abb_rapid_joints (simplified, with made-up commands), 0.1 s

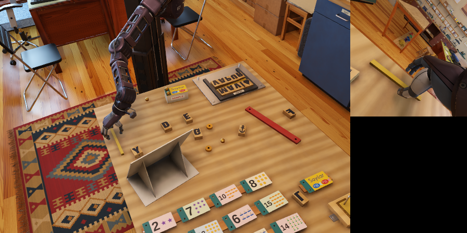R joints -39 55 46 59 28 -75 90, 62 -727 44, 0 0 -100, -68 -73 0, 46, tips 13 10 105, 20 68 105, 5 68 105, -9 34 55, -18 33 50. Torso joints 770. Base. Camera 706 -1437 1005, -31 65 -70, 93 37 -7
MoveAbsJ [-38.8,55.5,45.7,58.8,28.3,-74.8,90.3], v10, fine, tool0;
g_MoveTo 45.7;
Set_thumb [13.1,9.8,104.6];
Set_index [19.9,68.3,105.5];
Set_middle [4.9,67.7,105.2];
Set_ring [-8.5,33.6,55.5];
Set_little [-18.1,32.6,49.8];
Set_torso [769.9];
Set_base [0.0,0.0,0.0];

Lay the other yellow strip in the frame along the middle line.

MoveAbsJ [-33.8,55.5,41.0,53.4,27.1,-71.1,90.2], v300, fine, tool0;
g_MoveTo 37.8;
Set_thumb [13.1,13.7,104.6];
Set_index [19.9,63.3,105.5];
Set_middle [4.9,62.7,105.2];
Set_ring [-8.6,33.6,55.4];
Set_little [-17.9,32.6,49.9];
Set_base [0.0,0.1,0.0];
